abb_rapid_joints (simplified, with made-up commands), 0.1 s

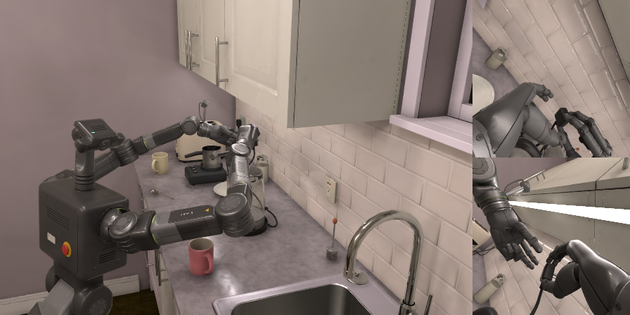R joints 125 58 -98 101 -149 18 -119, 644 -203 312, 84 27 -48, 37 36 85, 34, tips 14 21 124, 23 70 125, 6 71 125, -10 43 56, -22 41 51. L joints 108 9 -71 60 91 -38 101, 660 -152 309, -1 -100 -7, -94 -2 33, 80, tips 15 1 124, 24 -94 126, 6 -94 126, -10 -41 66, -22 -39 60. Torso joints 203. Base. Camera -587 -1195 800, 71 62 -33, 65 -76 0
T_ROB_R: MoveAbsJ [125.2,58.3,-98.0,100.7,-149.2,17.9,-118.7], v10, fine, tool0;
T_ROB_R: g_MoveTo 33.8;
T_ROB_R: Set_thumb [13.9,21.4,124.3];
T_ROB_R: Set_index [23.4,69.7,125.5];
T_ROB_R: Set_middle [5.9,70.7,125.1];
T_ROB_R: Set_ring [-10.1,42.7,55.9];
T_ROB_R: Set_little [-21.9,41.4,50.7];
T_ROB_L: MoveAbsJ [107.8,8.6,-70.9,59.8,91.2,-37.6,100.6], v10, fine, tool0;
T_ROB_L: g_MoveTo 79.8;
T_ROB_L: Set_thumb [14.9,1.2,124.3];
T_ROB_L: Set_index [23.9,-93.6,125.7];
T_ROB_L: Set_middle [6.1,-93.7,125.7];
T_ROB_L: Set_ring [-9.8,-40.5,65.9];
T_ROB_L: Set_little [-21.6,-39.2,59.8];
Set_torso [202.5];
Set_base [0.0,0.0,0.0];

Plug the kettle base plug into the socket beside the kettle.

T_ROB_R: MoveAbsJ [125.2,58.4,-98.1,100.8,-149.1,17.9,-118.7], v10, fine, tool0;
T_ROB_R: g_MoveTo 19.1;
T_ROB_R: Set_thumb [18.1,58.3,110.5];
T_ROB_R: Set_index [21.4,51.0,119.6];
T_ROB_R: Set_middle [5.0,51.8,117.9];
T_ROB_R: Set_ring [-10.2,42.9,55.8];
T_ROB_R: Set_little [-21.1,40.6,51.3];
T_ROB_L: MoveAbsJ [107.3,8.1,-70.1,59.1,92.3,-37.6,98.9], v40, fine, tool0;
T_ROB_L: g_MoveTo 78.0;
T_ROB_L: Set_thumb [14.9,-1.4,124.3];
T_ROB_L: Set_index [23.9,-92.2,125.7];
T_ROB_L: Set_middle [6.1,-91.8,125.7];
T_ROB_L: Set_little [-21.4,-39.2,59.9];
Set_base [0.1,0.2,0.0];
